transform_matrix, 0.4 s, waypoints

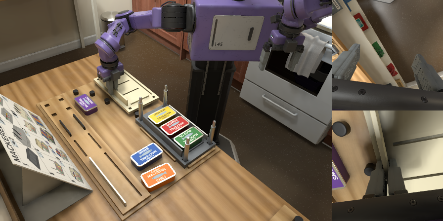R 218 -496 49, 0 0 -100, -61 79 0, 10. L 346 96 258, 0 0 -100, 0 100 0, 94. Base. Camera 1132 -341 757, -74 6 -67, 4 100 4
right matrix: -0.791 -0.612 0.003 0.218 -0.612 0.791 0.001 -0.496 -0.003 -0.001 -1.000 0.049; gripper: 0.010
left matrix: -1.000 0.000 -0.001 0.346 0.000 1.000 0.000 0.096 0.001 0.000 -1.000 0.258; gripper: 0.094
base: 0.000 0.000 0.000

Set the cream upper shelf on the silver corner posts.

right matrix: -0.790 -0.613 0.002 0.229 -0.613 0.790 0.002 -0.487 -0.003 0.000 -1.000 0.142; gripper: 0.000
left matrix: -1.000 0.000 0.000 0.346 0.000 1.000 0.000 0.097 0.000 0.000 -1.000 0.258
base: 0.000 0.000 0.001
